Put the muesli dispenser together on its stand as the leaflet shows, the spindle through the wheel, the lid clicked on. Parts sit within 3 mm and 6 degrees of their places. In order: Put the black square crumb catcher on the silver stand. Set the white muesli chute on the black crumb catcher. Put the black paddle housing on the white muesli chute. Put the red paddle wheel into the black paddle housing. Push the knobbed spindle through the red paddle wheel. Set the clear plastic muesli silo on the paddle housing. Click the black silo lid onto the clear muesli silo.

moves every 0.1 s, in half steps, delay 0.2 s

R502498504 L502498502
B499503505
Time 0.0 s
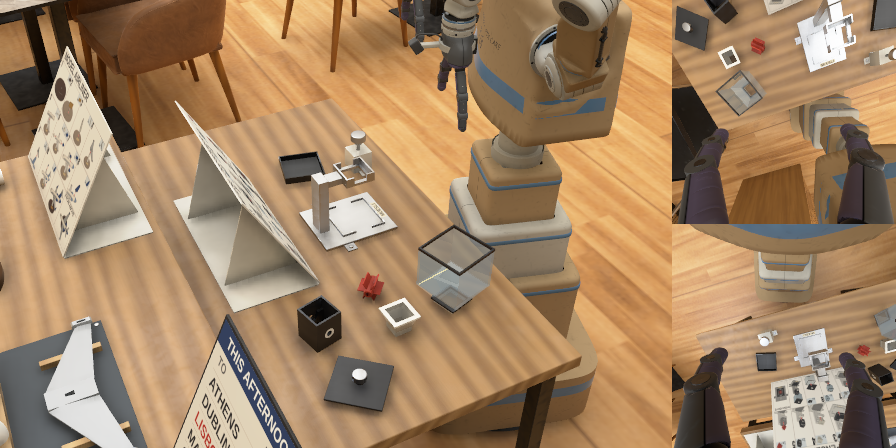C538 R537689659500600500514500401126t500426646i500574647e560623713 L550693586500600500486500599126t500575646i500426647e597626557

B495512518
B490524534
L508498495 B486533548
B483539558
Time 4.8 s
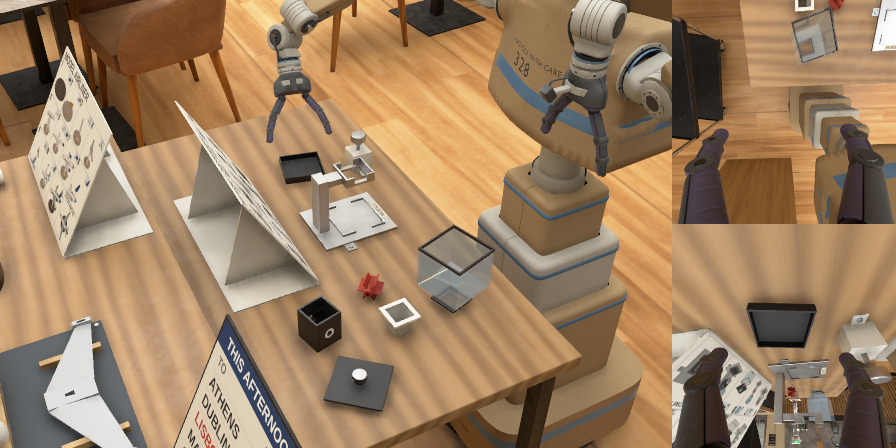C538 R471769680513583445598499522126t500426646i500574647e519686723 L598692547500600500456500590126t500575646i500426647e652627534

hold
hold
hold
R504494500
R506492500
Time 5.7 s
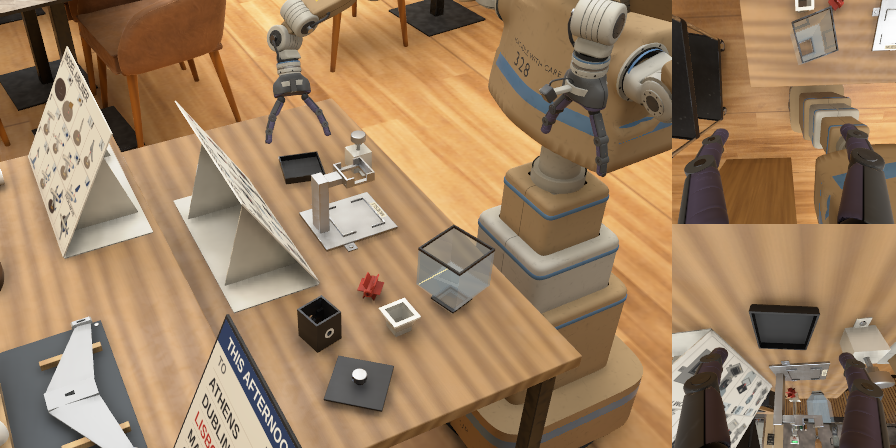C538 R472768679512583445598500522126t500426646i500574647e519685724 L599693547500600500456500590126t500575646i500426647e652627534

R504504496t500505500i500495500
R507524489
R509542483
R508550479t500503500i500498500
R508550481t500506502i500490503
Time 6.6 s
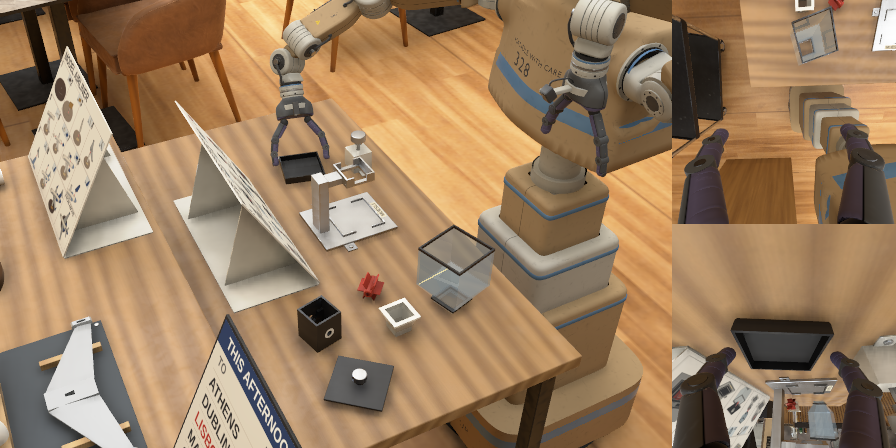C538 R473783674513583445598500522111t500435647i500563648e519696718 L599693547500600500456500590126t500575646i500426647e652627534

Rt500496498i500507497
R504498500500502500500i500506498
hold
hold
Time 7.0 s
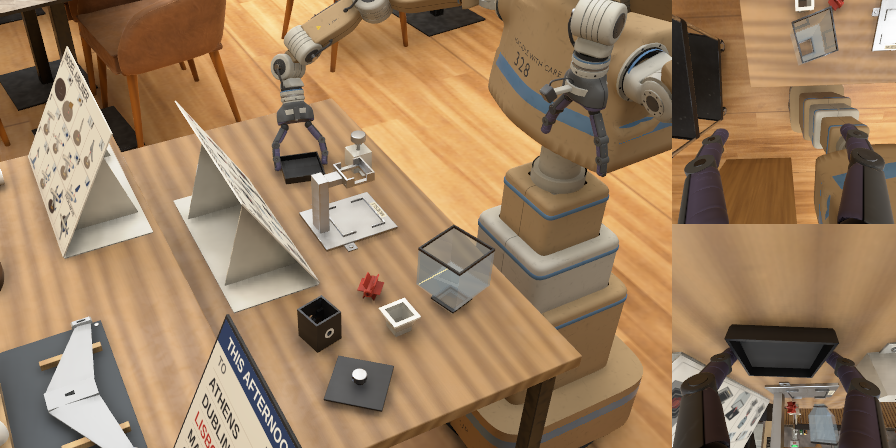C538 R473784673512583445598500521109t500435647i500562648e519697717 L599693547500600500456500590126t500575646i500426647e652627534

Rt500510500i500493499
R502496500t500515500i500489499
Ri500489500
Rt500501500i500499500
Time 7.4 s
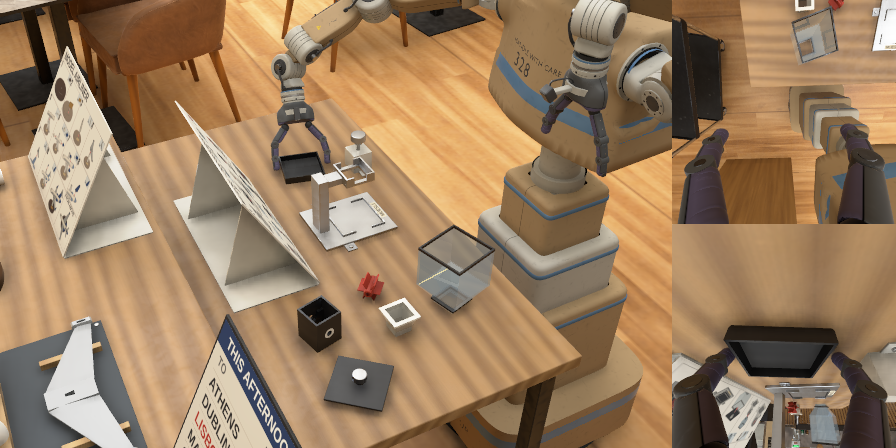C538 R473784674512583445598500521101t500441646i500559647e519697717 L599693547500600500456500590126t500575646i500426647e652627534

Rt500503501i500487502
Rt500512502i500473501
Rt500521501i500464499
Rt500523500i500467498
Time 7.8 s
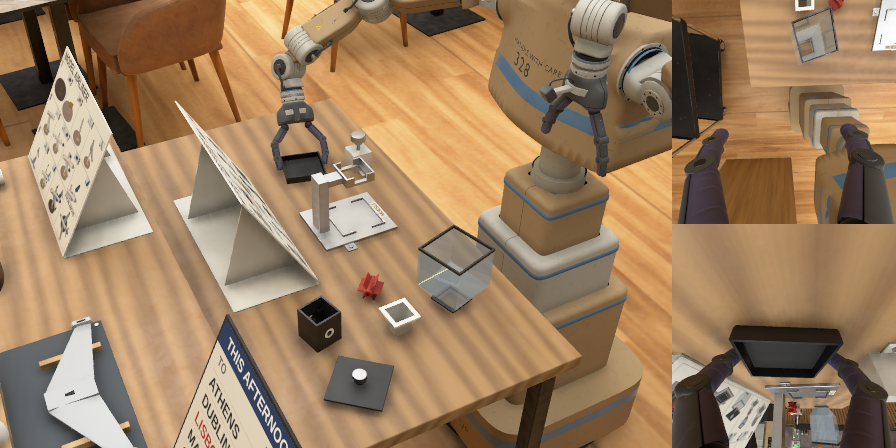C538 R473784673512583445598500521095t500443646i500555647e519697717 L599693547500600500456500590126t500575646i500426647e652627534

Rt500527498i500465496
hold
hold
Rt500525499
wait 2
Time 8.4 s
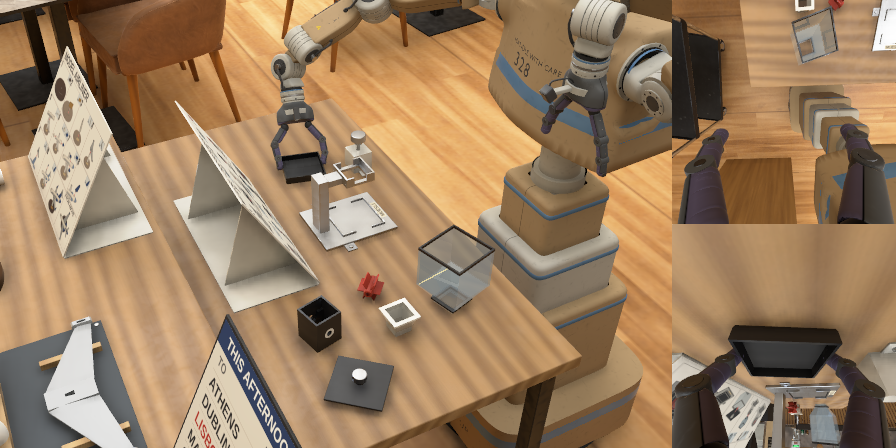C538 R473784673512583445598500521093t500445646i500555647e519697717 L599693547500600500456500590126t500575646i500426647e652627534

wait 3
R506476500502504500500
R508454497504510500500
R517432489508526499500
R528422478512542497500
R543430462514548497500
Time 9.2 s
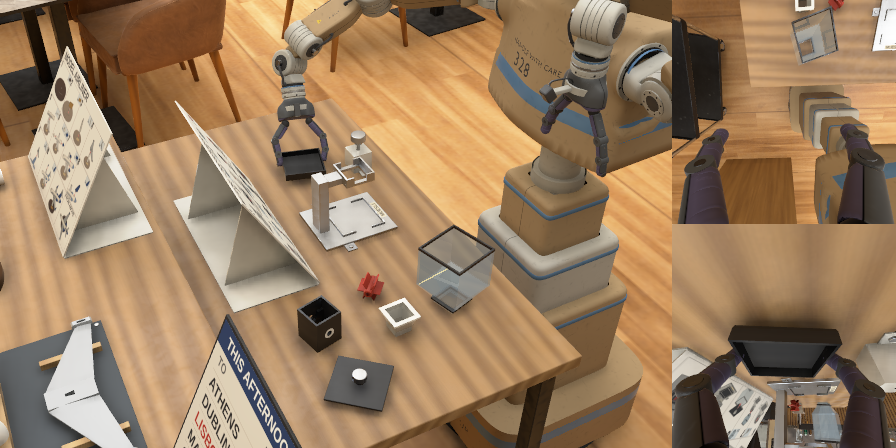C538 R474779673509584447599499515093t500445646i500555647e520689725 L598693547500600500456500590126t500575646i500426647e652627534

R554444449512550499500
R561466441508550501500
R565484434506552501500e495490488
R569500434502552500500
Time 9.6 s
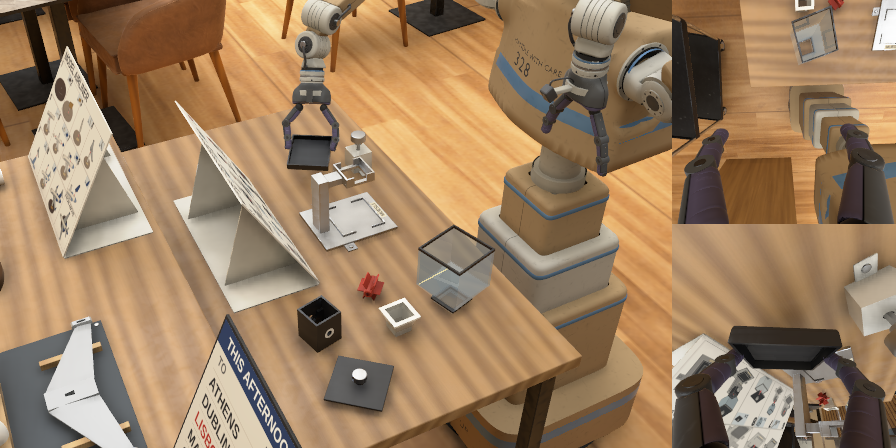C538 R482766665491588454598499479093t500445646i500555647e524683735 L599692547500600500456500590126t500575646i500426647e652627534

R565510436500552502500
R563520439498552504500
R563524439497552506500
R565530438493552507500
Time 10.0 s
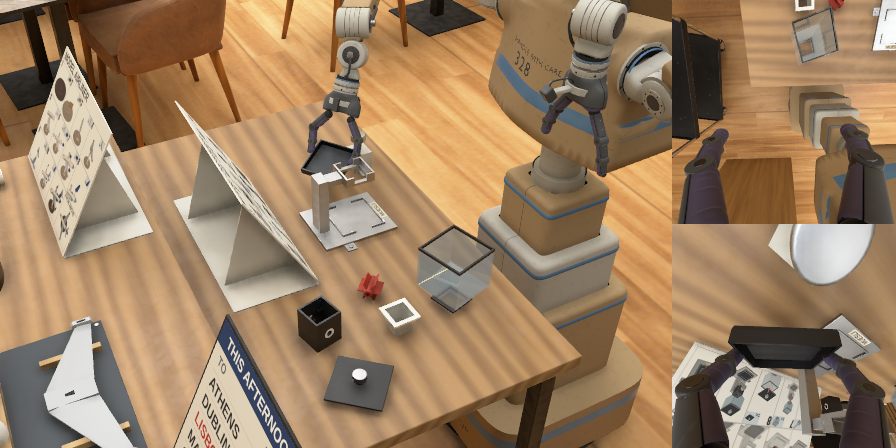C538 R496767651473589463582501443093t500445646i500555647e520684725 L599693547500600500456500590126t500575646i500426647e652626534

R561532443491550509500e493528364
R554532449491546509500e503530363
R543526458491536509500e516526378
R524514478494522504500e514512427
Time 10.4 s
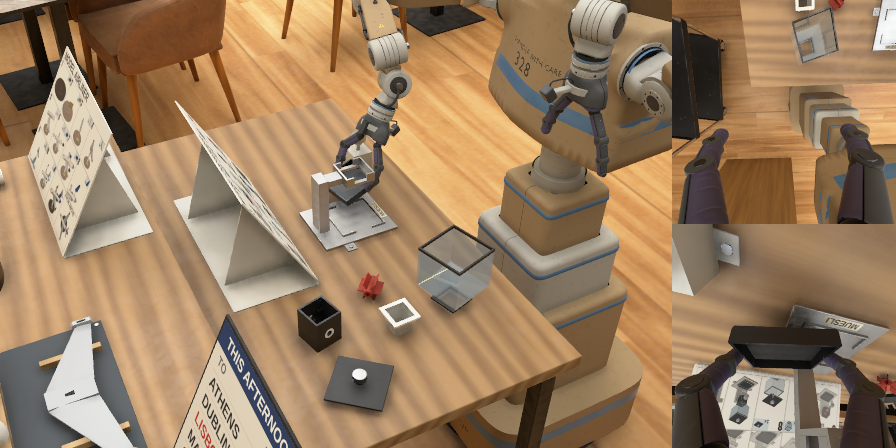C538 R508774638456585472556501417093t500445646i500555647e518691698 L599693547500600500456500590126t500575646i500426647e652627534

R509502493
hold
R500498504500500502500
hold
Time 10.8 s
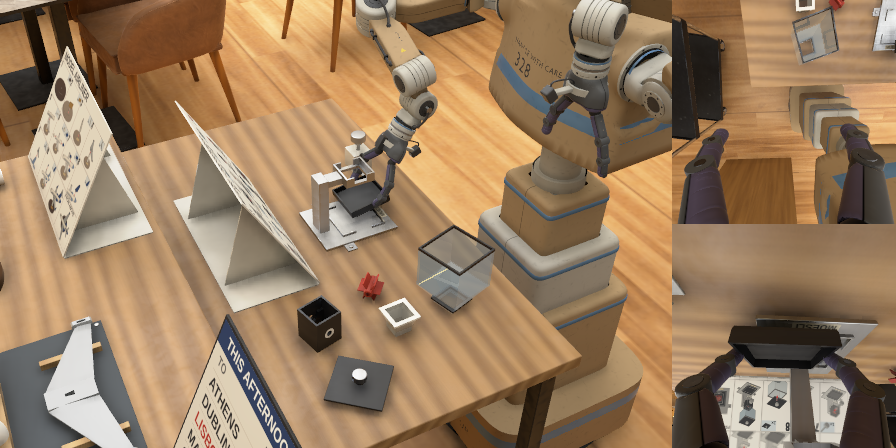C538 R512777634450583475544500410093t500445646i500555647e519692689 L599693547500600500456500590126t500575646i500426647e652627534

hold
hold
hold
hold
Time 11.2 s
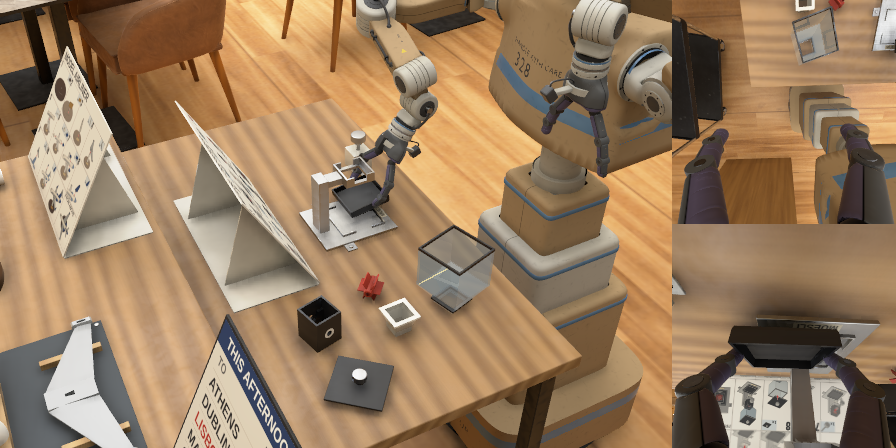C538 R512777634450583475544500410093t500445646i500555647e519692689 L599693547500600500456500590126t500575646i500426647e652627534

R500498504
hold
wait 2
R494498480497500510500
R488498457494500521500
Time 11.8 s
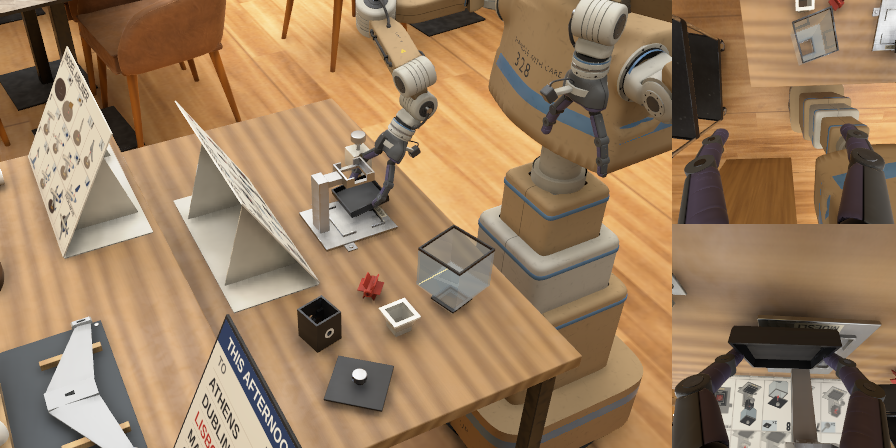C538 R512777634450583475544500410093t500445646i500555647e519692689 L599693547500600500456500590126t500575646i500426647e652627534

R488500449494498525500
R490500453494498525500
R493500466496498518500
R496500480497500512500
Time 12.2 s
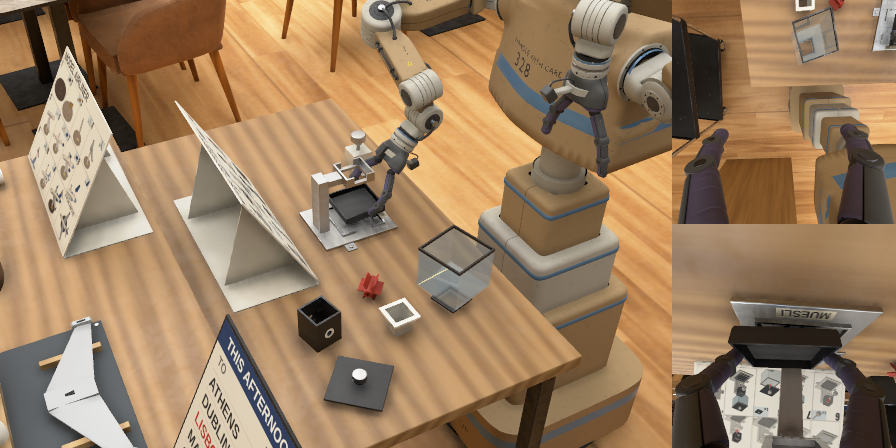C538 R509778624438573472545504411093t500445646i500555647e523697679 L599693547500600500456500590126t500575646i500426647e652627534

R499502492
R502506498498500502500
R502508502
R502506502
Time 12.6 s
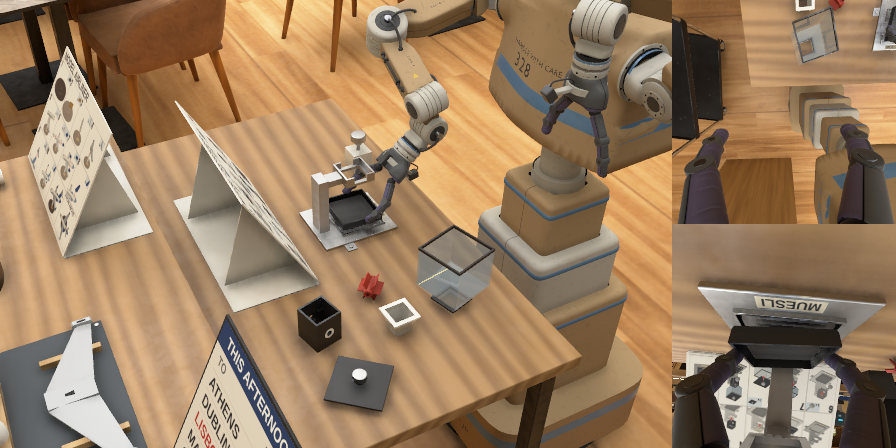C538 R508779621434569471545505411093t500445646i500555647e525699675 L599693547500600500456500590126t500575646i500426647e652627534

R504502500
R504498498
R502500500494498499500
R502502504490498497500
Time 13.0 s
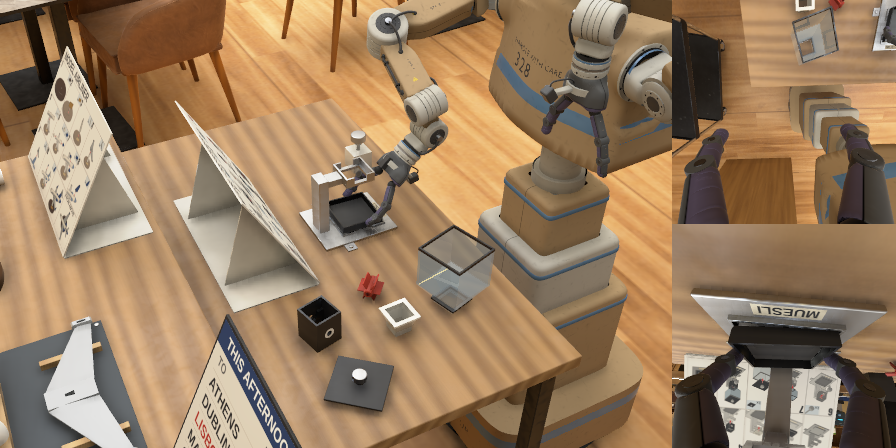C538 R508780620434569471545505411093t500445646i500555647e525700675 L599693547500600500456500590126t500575646i500426647e652627534

R505500508492500497500
R507498507498500496500
R504500506501500494500
R502500504503500492500
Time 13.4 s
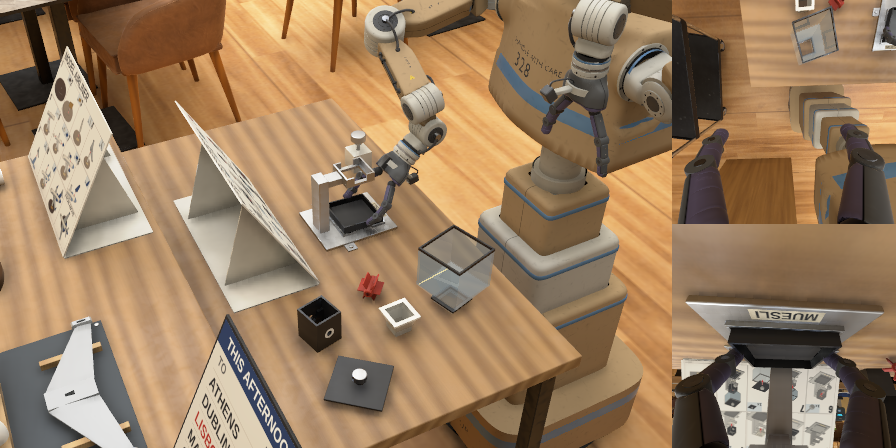C538 R509781621436569467545500411093t500445646i500555647e524699678 L599693547500600500456500590126t500575646i500426647e652627534

R500500502503500494500
R500502500
R500500500
hold
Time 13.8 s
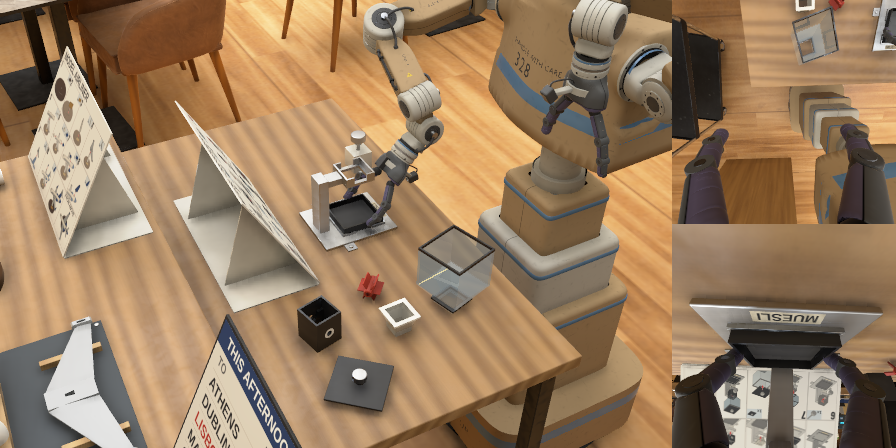C538 R508782621438572469545500411093t500445646i500555647e523698679 L599693547500600500456500590126t500575646i500426647e652627534

hold
Rt500519500i500473499
R500496504t500506501i500491501
R502494504t500499500i500501500
R504492504t500497500i500503500
R510482505t500495500i500505500
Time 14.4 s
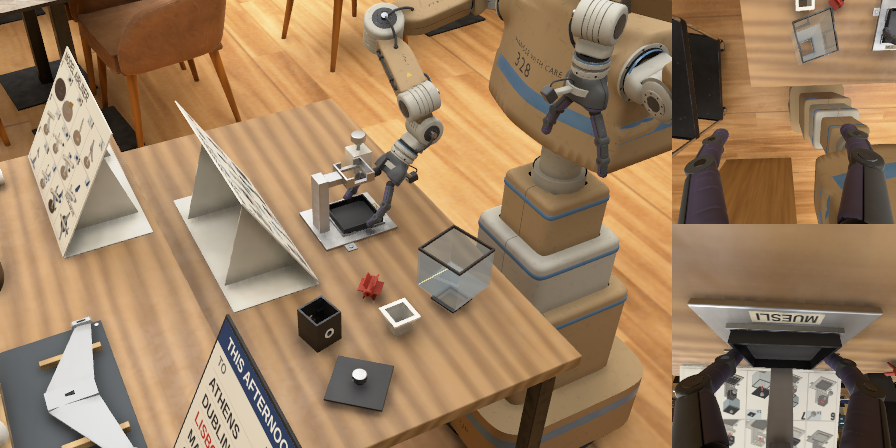C538 R508782621439572469545500411095t500444646i500555647e523698679 L599693547500600500456500590126t500575646i500426647e652627534

R519472510500500498500t500488500i500513500e500486494
R534466517503500494500i500511500e501474484
R550464524507500487500i500507499e504456474
R565482533510500481500t500499500e509446465
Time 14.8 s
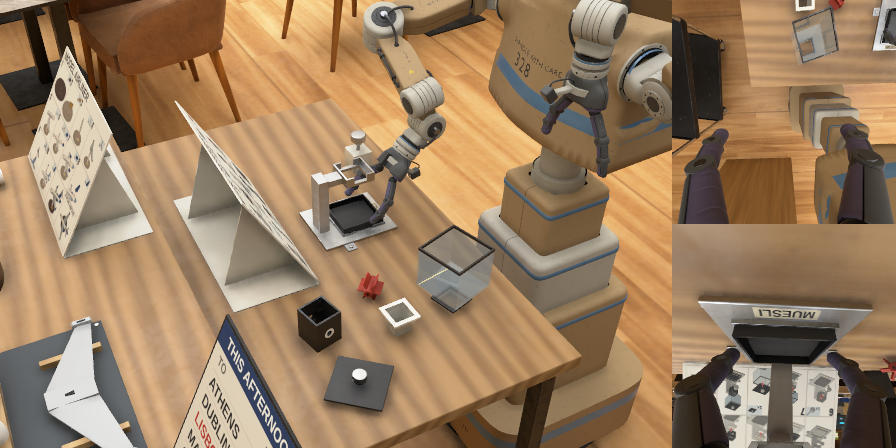C538 R511778623440573469545499411113t500435646i500565647e523695678 L599693547500600500456500590126t500575646i500426647e652627534

R573504538514502475500e513444463
R580518542516502473500e515454465
R578522540516500473500e512476479
R569524536516500473500
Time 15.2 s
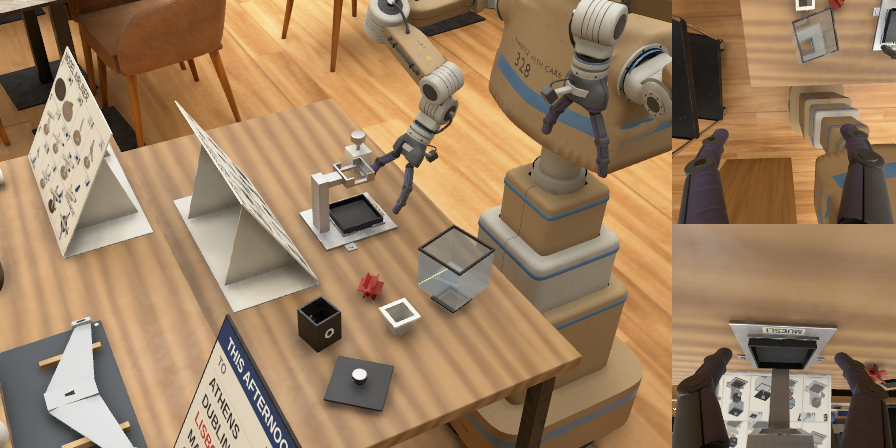C538 R525776629451583474545499411120t500431646i500568646e526685670 L599693547500600500456500590126t500575646i500426647e652627534

R557520529512500477500
R536510519507500487500
hold
hold
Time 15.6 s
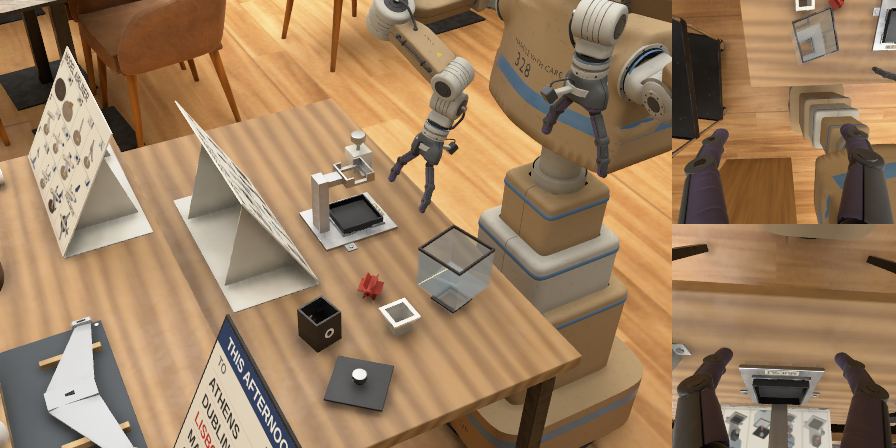C538 R539781636466592482545499411120t500431646i500568646e526685670 L599693547500600500456500590126t500575646i500426647e652627534

hold
L472504498498500502500t500495500i500506500e477494508
L441514493t500488500i500512500e451494510
L421534488498498504500t500488500i500512500e432504502
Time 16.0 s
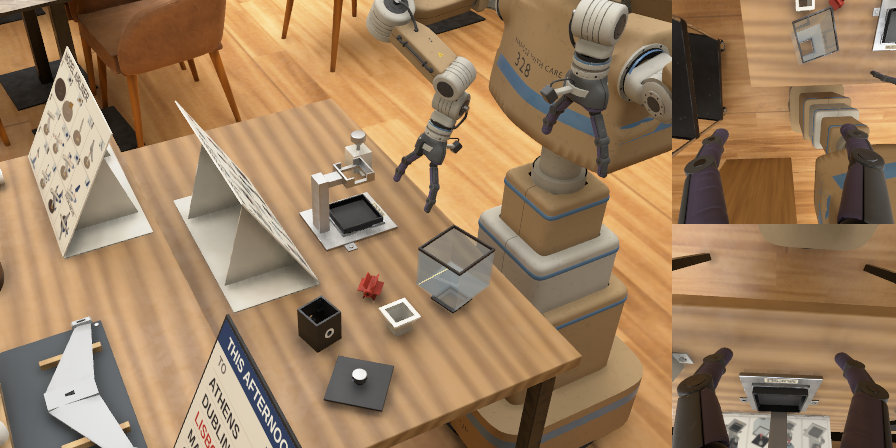C538 R540781636467593483545500411120t500431646i500568646e526685669 L599693547500600500456500590126t500575646i500426647e652627534

L412552485497498506500t500490500i500510500
L412560485497498506500t500499501i500505501
L412566485497500508500t500488502i500523502
L417568487497500508500t500501500i500502500
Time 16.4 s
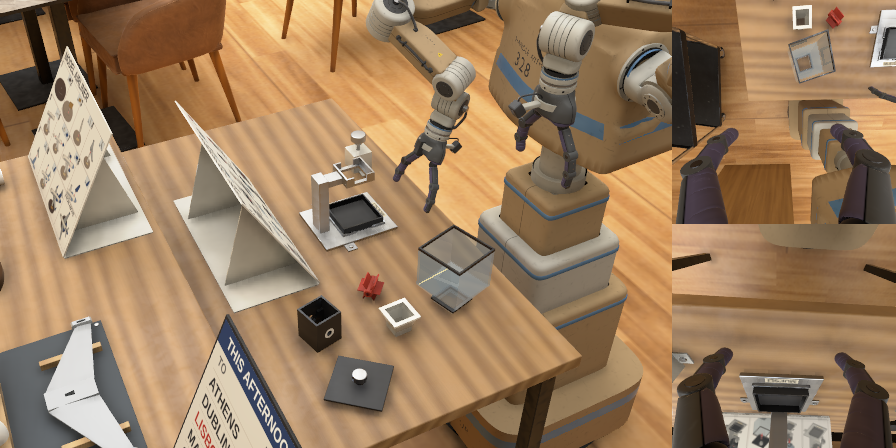C538 R540781636467593483545500411120t500431646i500568646e526685669 L581702543498600498455501589105t500561646i500440647e635629535

L419570487497498508500t500500499i500498499
L421572487497498508500t500499499i500501499
L421576487497498508500t500500499i500495499e425560496
L423576486497500508500e427568496
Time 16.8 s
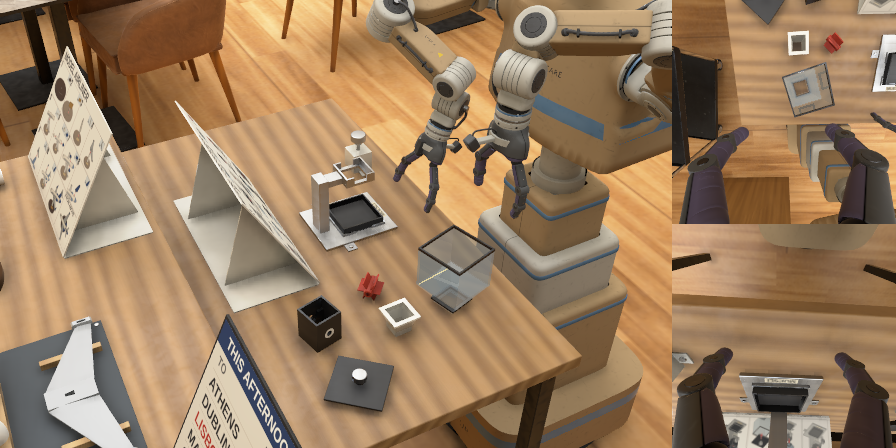C538 R540781636467593483545500411120t500431646i500568646e526685669 L563717540495600497454500589098t500560647i500445648e619637534

L423578488497500508500i500494499e430568504
L425580488497498508500e432574508
L427584488495498508500e435576515
L433584490495500508500e442576521
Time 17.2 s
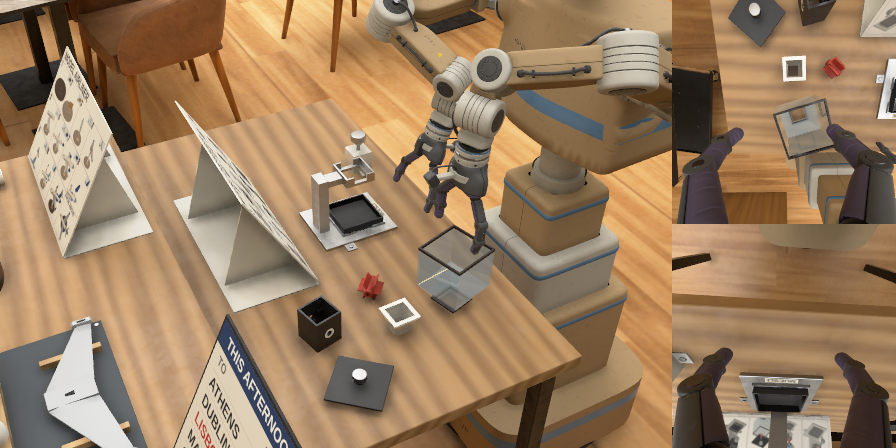C538 R540781636467593483545500411120t500431646i500568646e526685669 L546734536491599495454500589099t500559646i500443647e604651535

L435586491497500508500e444586525
L449580492497498508500
L463568495
L482540497
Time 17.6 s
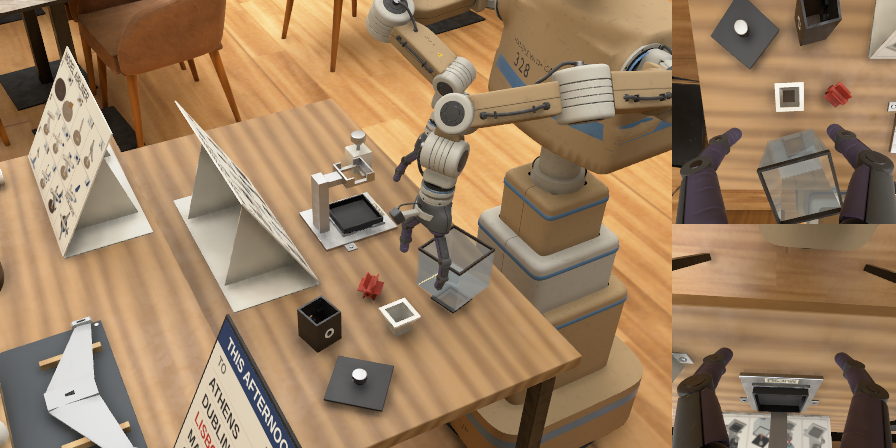C538 R540781636467593483545500411120t500431646i500568646e526685669 L531752534487599493453500588100t500559646i500442647e592667540

hold
hold
L502496502498500502500
hold
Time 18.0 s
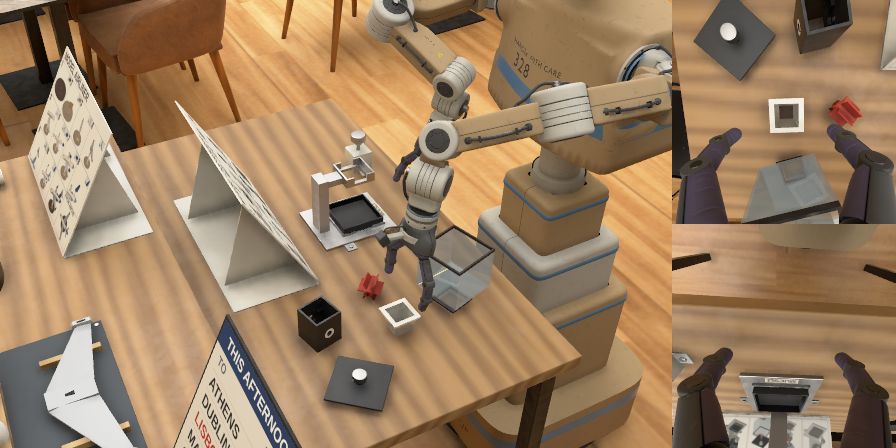C538 R540781636467593483545500411120t500431646i500568646e526685669 L528760533486599492453500588100t500559646i500442647e590671541

hold
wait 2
L504496504
L506494503
hold
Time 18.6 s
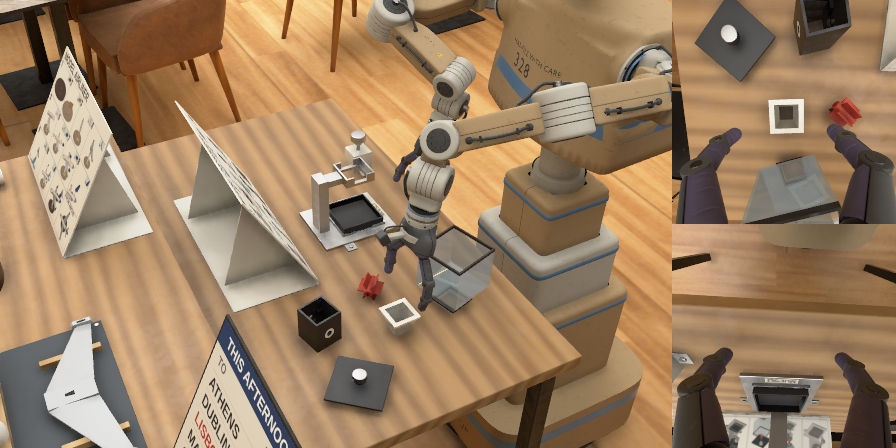C538 R540781636467593483545500411120t500431646i500568646e526685669 L527760533485598492453500588100t500559646i500442647e591671541

hold
hold
L498522504t500489500i500510500
L496546504t500496500i500504500e485548511
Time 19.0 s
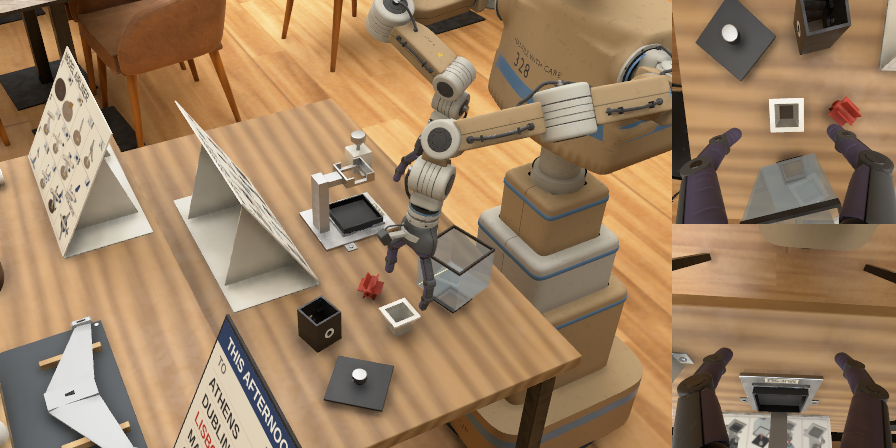C538 R540781636467593483545500411120t500431646i500568646e526685669 L528759533485598491453500588100t500559646i500442647e591671541

L496556502t500493500i500509501e485556513
L498554500t500495500i500505500
L498544500
L500534502t500500499i500504500
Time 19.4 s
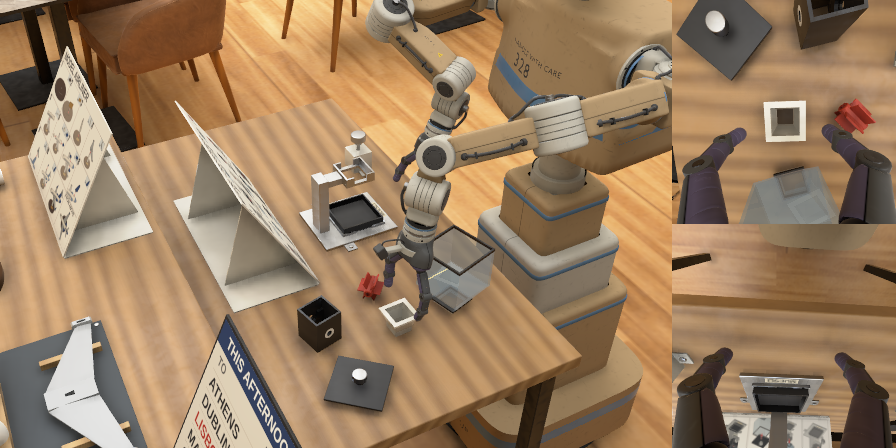C538 R540781636467593483545500411120t500431646i500568646e526685669 L526771533485599492453500588084t500551646i500450647e588680543

L500520502t500500499i500502500
L502510502t500499500
L504504502i500505500
Li500501500
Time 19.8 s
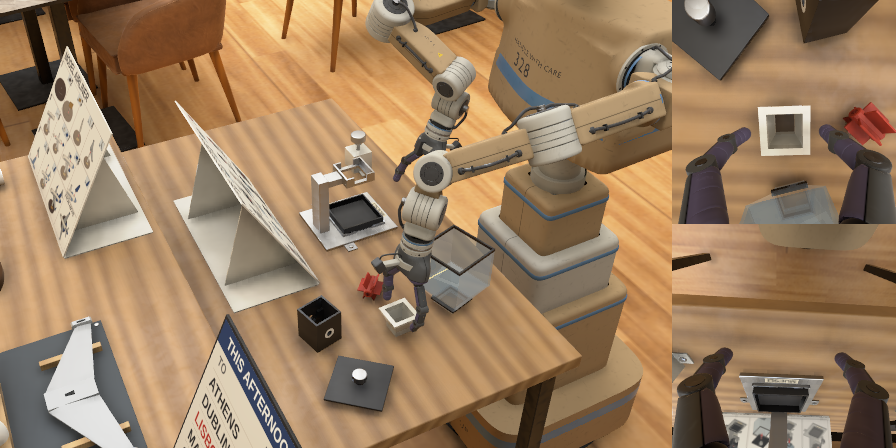C538 R540781636467593483545500411120t500431646i500568646e526685669 L526777533485599492453500588079t500549646i500453647e587685545

Lt500497500i500505500
Lt500499500i500498500
Lt500496500i500506500
L502494502t500490500i500512500
Lt500488500i500512500
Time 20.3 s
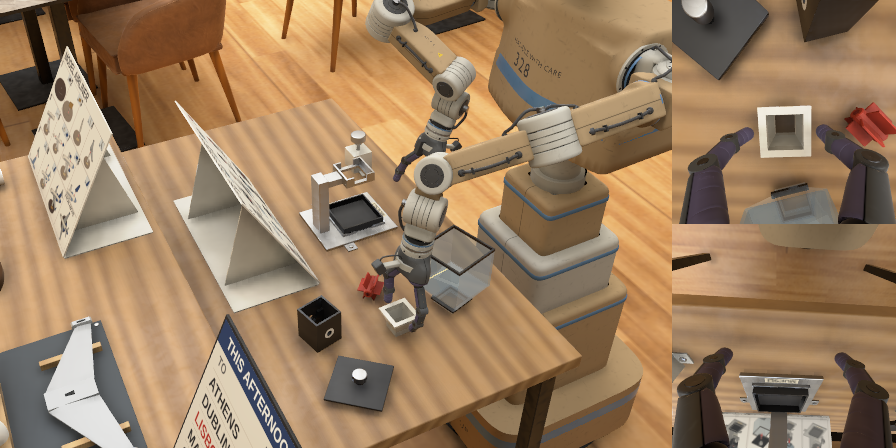C538 R540781636467593483545500411120t500431646i500568646e526685669 L526777533485598492453500588073t500546646i500456647e587685544

Lt500499500i500501500
Lt500497500i500506499
Lt500494499i500511498
Lt500492499i500512498
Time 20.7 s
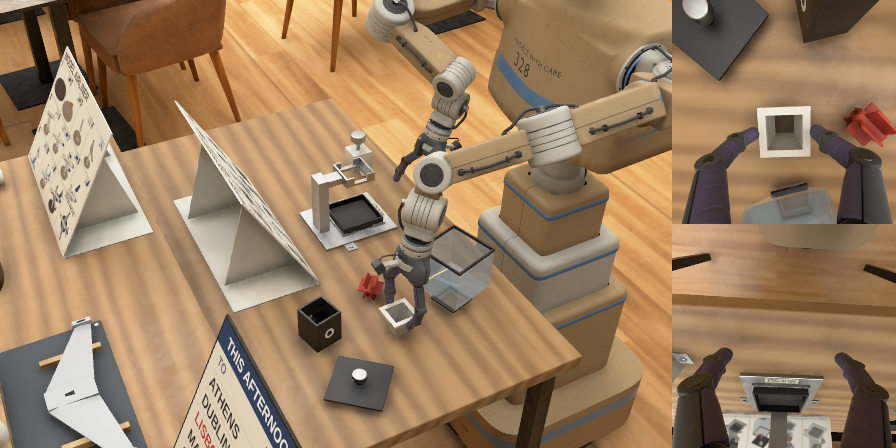C538 R540781636467593483545500411120t500431646i500568646e526685669 L526777533485598492453500588059t500539646i500463647e587685545

Lt500491499i500511498
Li500511498
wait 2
L504478502
L504458502
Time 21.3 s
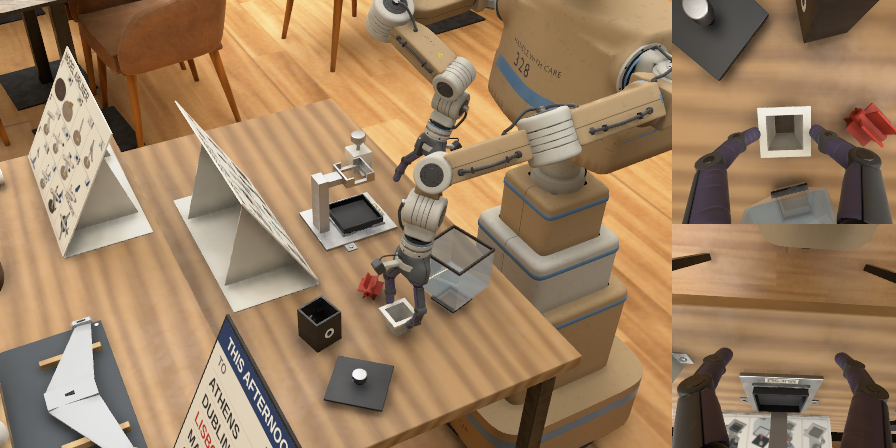C538 R540781636467593483545500411120t500431646i500568646e526685669 L526777533485598492453500588055t500537646i500465647e587685545

L502448502
L502448504
L504438504
L504426502
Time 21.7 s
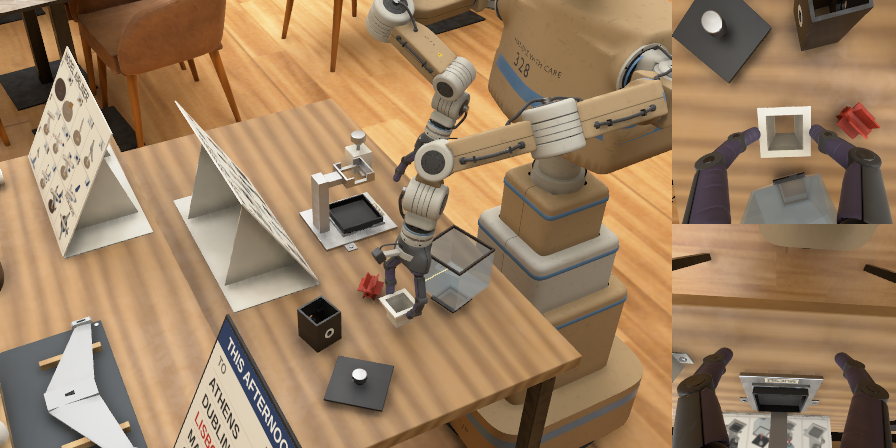C538 R540781636467593483545500411120t500431646i500568646e526685669 L526767533484598491453500588055t500537646i500465647e588678543

L504408502
L504396504
L504390502
L502388502
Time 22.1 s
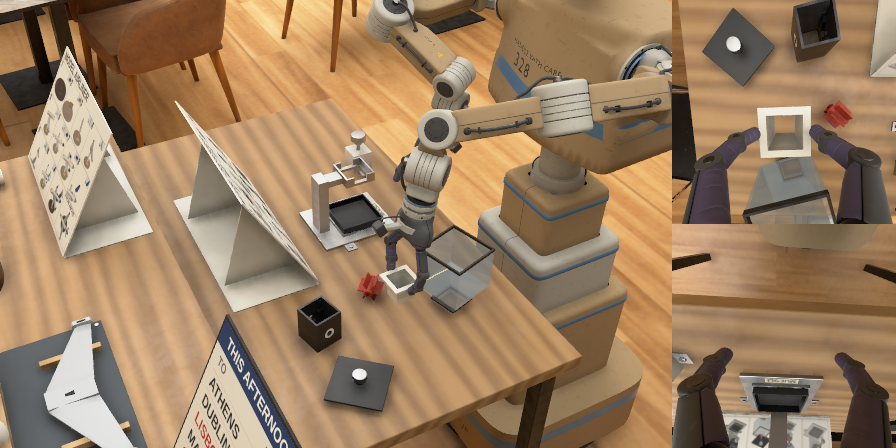C538 R540781636467593483545500411120t500431646i500568646e526685669 L526749533484598491453500588055t500537646i500465647e591667543

L502404504
L504422504
L504454502
hold
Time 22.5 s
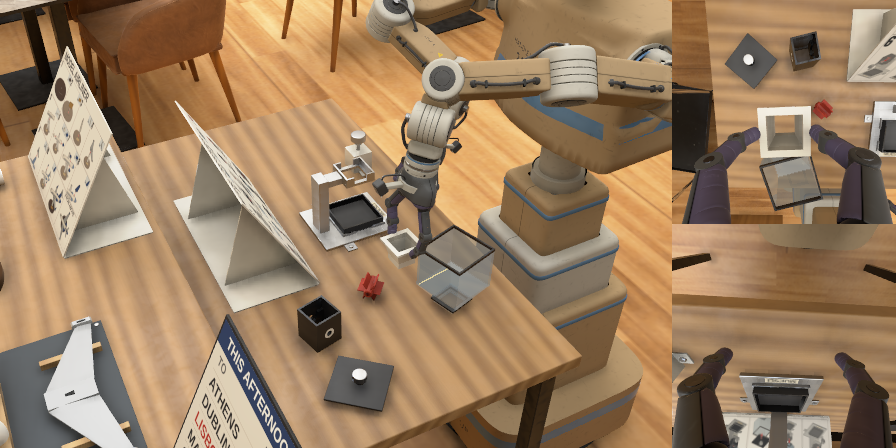C538 R540781636467593483545500411120t500431646i500568646e526685669 L526728533484598492453500588055t500537646i500465647e591656549

L504496502
hold
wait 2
L506500503
hold
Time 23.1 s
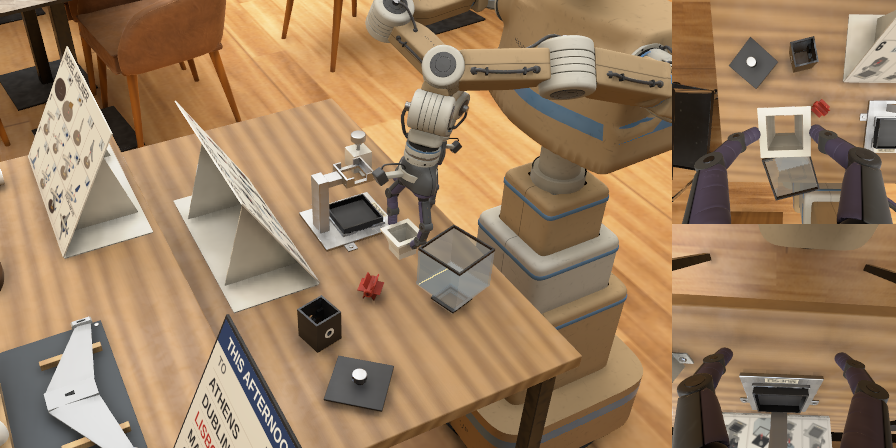C538 R540781636467593483545500411120t500431646i500568646e526685669 L526726533485598492453500588055t500537646i500465647e591655550

hold
hold
R517480509503500494500e504466496
R534462517505500488500e504444496
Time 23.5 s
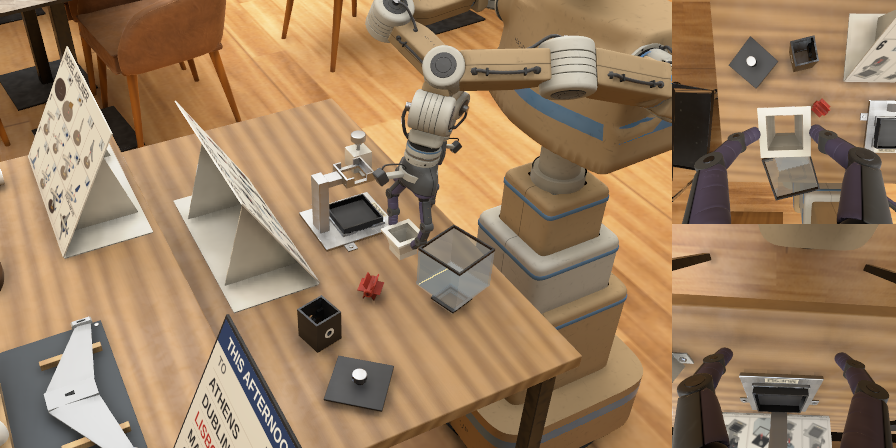C538 R540781636467593483545500411120t500431646i500568646e526685669 L526727533485598492453500588055t500537646i500465647e591655550

R550452524507500485500
R559452529511500483500
R554458528511500483500
R548466524509500485500
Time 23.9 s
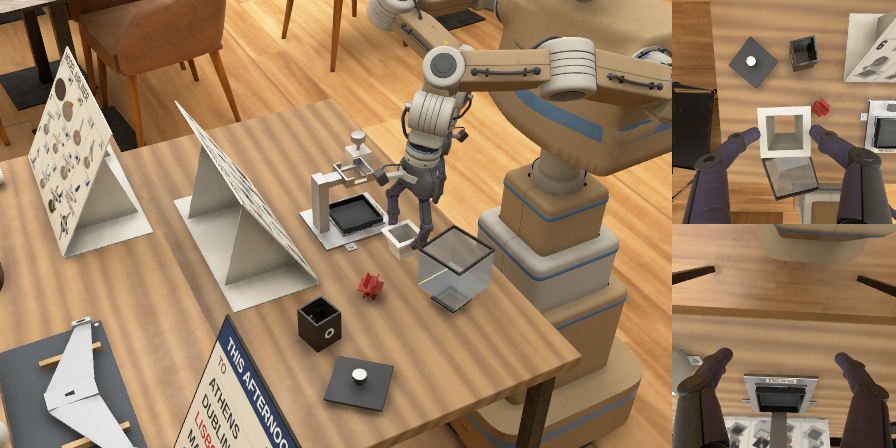C538 R547774640475596487545499411120t500431646i500568646e528675668 L526727533485598492453500588055t500537646i500465647e591656550

R529480514505500490500
R512492505502500496500
R502498502
hold
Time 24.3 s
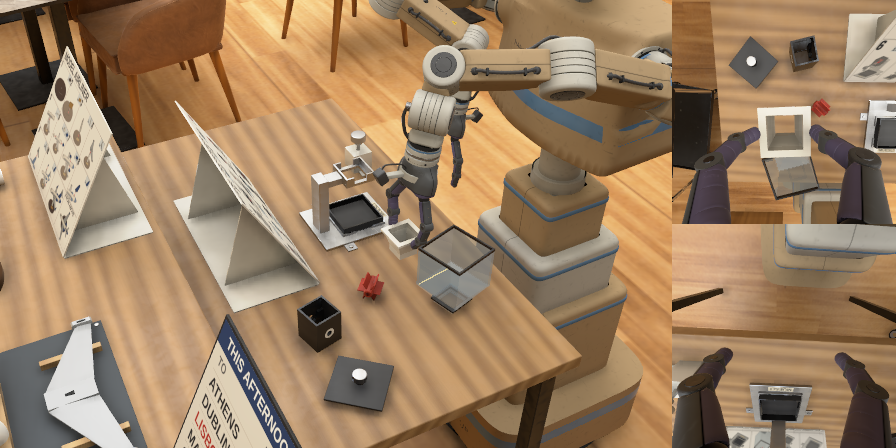C538 R555769644483598491545500411120t500431646i500568646e528671669 L526727533485598492453500588055t500537646i500465647e591656550

B500499499
B503493492
B507482478
B511469462
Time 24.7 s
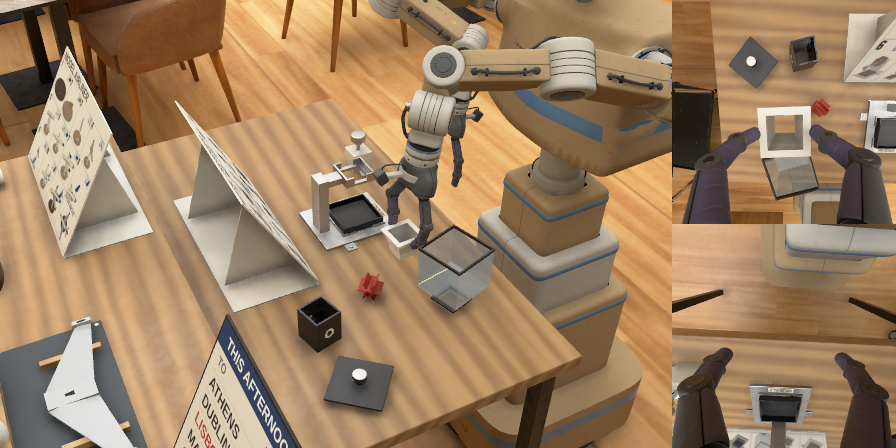C538 R555769645483598492545500411120t500431646i500568646e528671671 L525727533485598492453500588055t500537646i500465647e589656551

B515458449
B518449439
B519443432
B519443432
